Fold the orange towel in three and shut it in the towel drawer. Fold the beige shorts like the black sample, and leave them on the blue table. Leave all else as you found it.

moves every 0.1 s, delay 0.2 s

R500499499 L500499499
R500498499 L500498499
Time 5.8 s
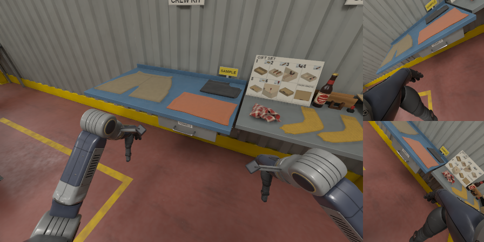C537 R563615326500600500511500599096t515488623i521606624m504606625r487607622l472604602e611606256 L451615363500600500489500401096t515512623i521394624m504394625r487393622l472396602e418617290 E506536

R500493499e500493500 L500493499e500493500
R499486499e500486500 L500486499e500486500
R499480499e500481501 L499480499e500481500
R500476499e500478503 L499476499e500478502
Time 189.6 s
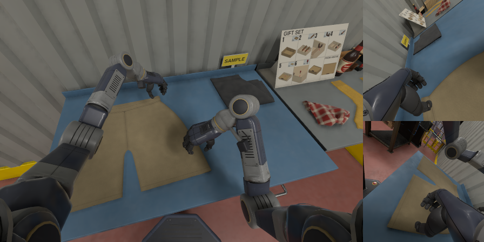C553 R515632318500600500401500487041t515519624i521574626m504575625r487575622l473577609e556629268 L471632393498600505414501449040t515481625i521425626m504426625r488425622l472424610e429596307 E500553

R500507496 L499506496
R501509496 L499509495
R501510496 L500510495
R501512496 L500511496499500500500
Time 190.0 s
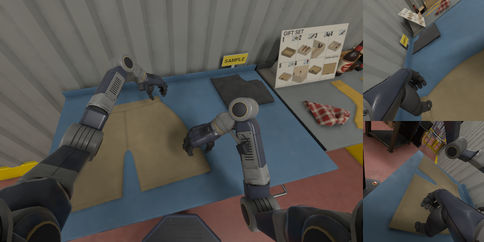C553 R516635317500600500401500487041t515519624i521574626m504575625r487575622l473577609e556629266 L471635392498600505414501449040t515481625i521425626m504426625r488425622l472424610e429597306 E500553

R501513496 L500512496
R501514496 L500513496
R501514497 L500513496500500499500
R501513498 L500513497
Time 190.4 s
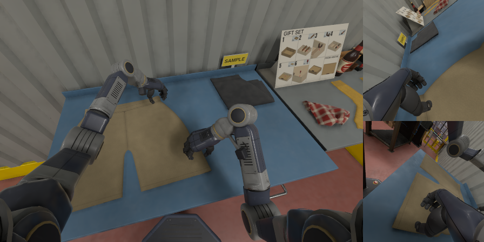C553 R516640316500600500401500487041t515519624i521574626m504575625r487575622l473577609e556631261 L471640391498600504414501449040t515481625i521425626m504426625r488425622l472424610e429600304 E500553

R500513499 L500513498
R500513499 L501512498
R500512499 L501511498
R500510499500500499500 L500510499
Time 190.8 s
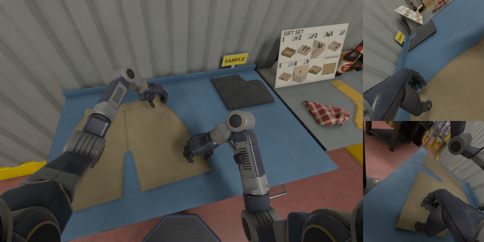C553 R516646315500600500401500487041t515519624i521574626m504575625r487575622l473577609e556632258 L471646390499600504414501449040t515481625i521425626m504426625r488425622l472424610e430602303 E500553

R500508499 L500508499
R500506499 L500506498
R500505499 L500505498
hold
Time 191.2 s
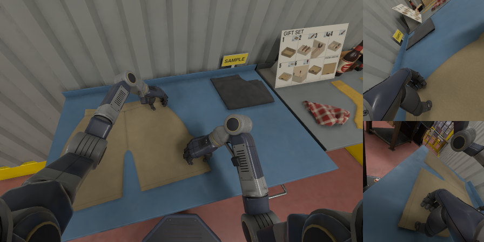C553 R516651315501600500401501487041t515519624i521574626m504575625r487575622l473577609e555632255 L471651390499600504414501449040t515481625i521425626m504426625r488425622l472424610e431603302 E500553

L501500499
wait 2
R500501499 L500500499
R500502499 L500501499i500500499
R500502499 L500502499
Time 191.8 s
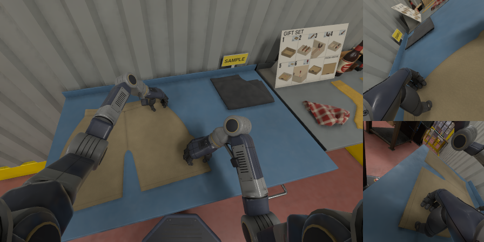C553 R516652315500600500401500487041t515519624i521574625m504575625r487575622l473577609e555632255 L471652390499600504414501449040t515481625i521426626m504426625r488425622l472424610e431603302 E500553

R501503499 L500503499
Rm500500501
Li499500500
Lt501499499
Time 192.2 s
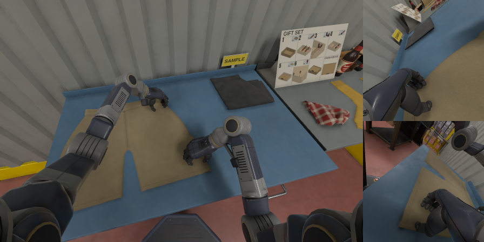C553 R516652316500600500401500487041t515519624i521574625m504574625r487575622l473577609e555632255 L471652390499600504414501449040t515481625i521426625m504426625r488425622l472424610e431603303 E500553

hold
R500503499t500504500i500496500m500496500r500495500l500496500 Lt501495500i500503501m500504500r500505500l500502500
R499503499t500505500i500495500m500495500r500494500 L499502498t500496500m500505500l500503499
R499503499m500495500r500494500l500496500 L498502497i500504500m500505500r500505500
R499503499t500505500i500495500m500495500r500494500l500495500 L497503497t500495500i500506500m500505500r500506500l500504500
R498503498t500505500i500495500m500495500r500494500 Li500506500m500505500l500505500
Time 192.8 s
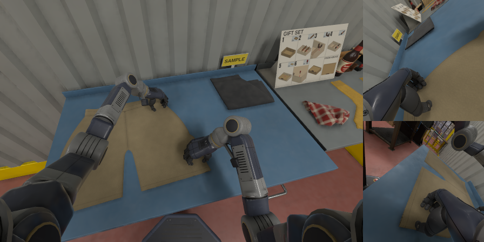C553 R516652316500600500401500487036t515521624i521572625m504572625r487571622l473574609e555632255 L471652390499600504414502449037t515480624i521427626m504429625r488429622l472426609e431603303 E500553

R498503498i500495500m500495500r500494500l500495500 L498502497i500505500m500505500r500506500l500505500
R498503498t500505500i500495500m500495500r500494500l500495500 L497503497t500496500i500506500m500505500r500506500l500505500
Rt500505500i500495500m500495500r500494500l500495500 L497503497t500495500i500506500m500505500r500506500l500505500
R499503498t500505500i500495500m500495500r500494500l500495500 L497503497i500506500m500505500r500506500l500505500
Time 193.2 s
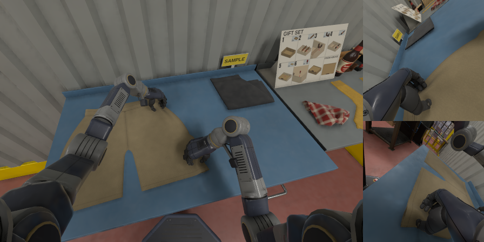C553 R515652315500600500401500487027t515526625i521567625m504567625r487564622l473569609e555632255 L470652390500600504414502449028t515476624i521432626m504434625r488435622l472431609e431604302 E500553

R498503498t500505500i501495500m500495500r500494500l500495500 L497503497t500495500i500507500m500505500r500506500l500505500
R498503498t500506500i501494500m500494500r500494499l500495500 L497503497t500495500i501507500m500505500r500506500l500505500
R499503498t500506500i500494500m500494500r500494499l500495500 L496503497t500495500i501507500m500505500r500506499l500505500
R499503498t500506500i500494500m500494500r500494500l500494500 L496503497t500494500i500508499m500505500r500506499l501505500
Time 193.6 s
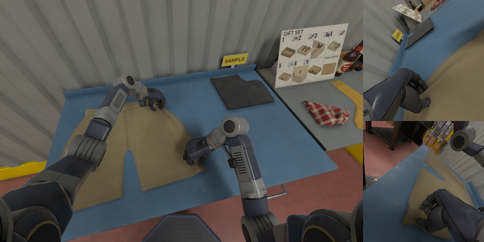C553 R514652315500600501401500487017t515530625i521562626m504562626r487557622l472562609e555632255 L469652389500600504414502449017t515472624i520439626m504440625r488443622l472437609e430604302 E500553

R498504498t501507500i500494500m500494500r500495500l500494500 L497503497t500494500i500508499m500505500r500506500l501505500
Rt501508499i500493499m500494499r500496500l500494500 L497503497t500494500i500508499m500505500r500505500l500505500
R500504498t501504499i500493499m500493499l500494500 Lt500493499i500507498m500506499l500505500
Ri500493498m500498499 Lt500492499m500506499l500505500
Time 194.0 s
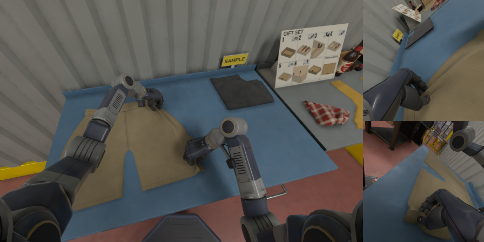C553 R513652315500600501401500487007t514534626i521556626m504556626r487550622l472555609e555632255 L468652389500600504414502449006t515467625i521446626m504447626r488450622l473444609e429605301 E500553

R500504499499500500500t503522493i499490496m501494497 Lt501489497i499506498m500503499l500504500
R501504499t505538484i498483492m501491495 Lt503472489i498514494m501507496
Rt507548474i498477488m501488493 Lt505458479i497522489m501511493
Lt506455475i496525487m501513493
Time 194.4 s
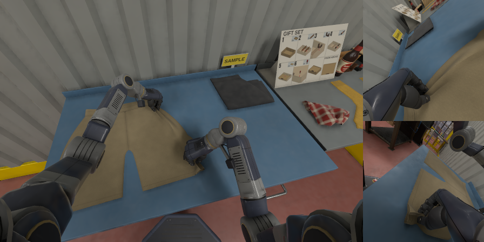C553 R512652315500600501401500487004t514534626i521552626m504553626r487548622l472549609e555632255 L468652389500600504414502449001t515466626i522451625m504450626r487453622l472450609e429605301 E500553

Ri495479489m501487493
hold
Ri498477488
Rm503486493
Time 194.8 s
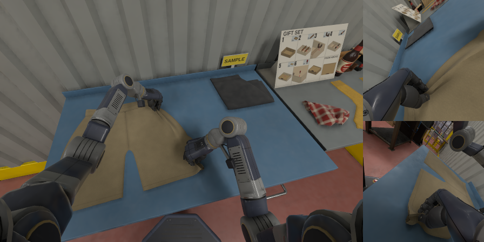C553 R512652315500600500401500487000t513538625i521552626m503554626r487548622l472549609e555632255 L467652389500600504414502449000t515464625i522450626m504450626r488453622l472451609e429605301 E500553

hold
R500501499 L499501498
R500498499 L499499498
R500495499 L499496498
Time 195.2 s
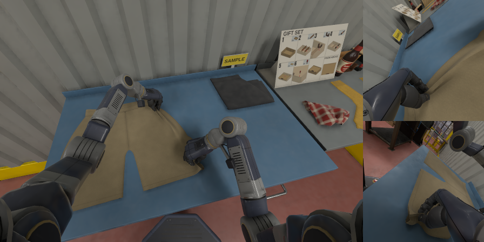C553 R512652315500600500401500487000t513538625i521552626m507555626r487548622l472549609e555632255 L467652389500600504414502449000t515464625i522450626m505449626r488453622l472451609e429605301 E500553

R500491499t508544475 L498493498
R499487498 L498490498
R498485498 L498488499
R497484498 L498486499
